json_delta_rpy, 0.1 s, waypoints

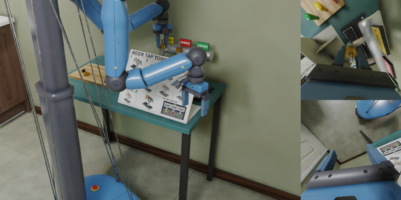R 290 -400 236, 1 -1 -100, 0 100 -1, 94. L 601 146 269, 0 0 -100, 93 -36 0, 35. Base. Camera -616 -1202 969, 55 66 -50, 76 -64 -1

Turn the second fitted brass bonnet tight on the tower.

{"right": {"position": {"x": 0.2, "y": -0.4, "z": -0.7}, "rotation": {"roll": 0.3, "pitch": -0.2, "yaw": -0.1}}, "left": {"position": {"x": 0.7, "y": -0.2, "z": 1.2}, "rotation": {"roll": -0.2, "pitch": 0.1, "yaw": -54.4}, "grip": 0.00}, "base": {"forward": 0.0, "left": -0.5, "turn_left": 0.0}}
